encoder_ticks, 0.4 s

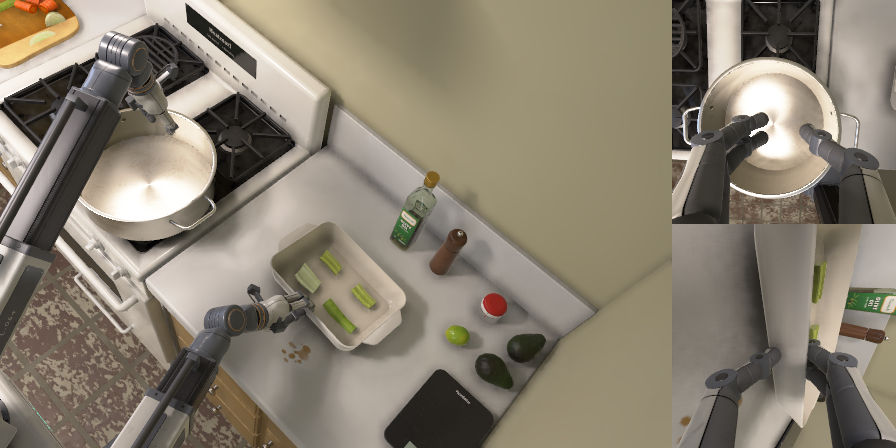R joints -21 79 78 -46 -42 54, 694 -49 50, 76 -22 -61, 62 -4 79, 6, tips 0 -12 145, 12 10 146, -12 12 147. L joints 23 110 252 2 -96 67, 694 425 294, 24 5 -97, -1 -100 -6, 34, tips 0 26 146, 12 -25 147, -12 -25 147. Torso joints 703. Camera 255 -333 1272, 46 27 -84, 68 -72 14
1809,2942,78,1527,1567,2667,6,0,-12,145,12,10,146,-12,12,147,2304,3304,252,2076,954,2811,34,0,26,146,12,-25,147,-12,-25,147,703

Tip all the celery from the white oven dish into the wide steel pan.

1795,2982,52,1444,1581,2731,0,0,10,133,12,-6,139,-12,-7,138,2305,3304,251,2077,955,2811,34,0,26,146,12,-25,147,-12,-25,147,704
